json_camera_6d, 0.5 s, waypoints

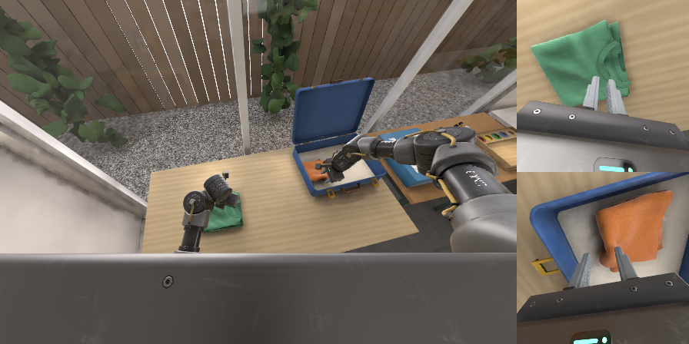R 346 26 891, -3 38 93, -23 -90 36, 40. L -139 138 764, -3 40 91, 95 29 -10, 14. Base. Head 0 58. Camera 839, 0 -53 -85
{"right": {"position": [0.346, 0.026, 0.891], "rotation": [-0.972, 0.206, -0.116, -0.235, -0.903, 0.359], "gripper": 0.040}, "left": {"position": [-0.139, 0.138, 0.764], "rotation": [0.311, -0.866, 0.391, 0.950, 0.294, -0.103], "gripper": 0.014}, "base": [0.000, 0.000, 0.000], "head": [-0.001, 1.013]}

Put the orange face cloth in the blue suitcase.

{"right": {"position": [0.338, 0.010, 0.829], "rotation": [-0.936, 0.314, -0.159, -0.350, -0.872, 0.341], "gripper": 0.040}, "left": {"position": [-0.140, 0.138, 0.764], "rotation": [0.311, -0.866, 0.391, 0.950, 0.294, -0.103], "gripper": 0.014}, "base": [0.000, 0.000, 0.000], "head": [-0.002, 1.012]}
